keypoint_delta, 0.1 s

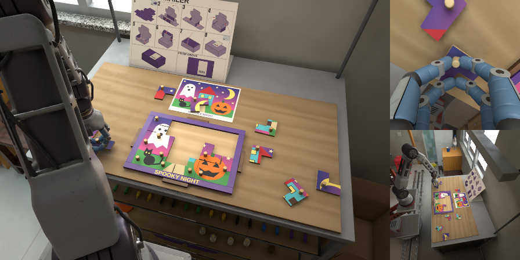R -318 747 545, 0 100 0, 92 0 38, 7, tips 19 -10 146, 18 13 146, -18 6 144, -18 -6 144. Base. Camera 1677, -1 78 63, 100 1 0

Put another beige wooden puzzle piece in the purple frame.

R503479501507500503494500497t500509496i500489495m500492496r500508496
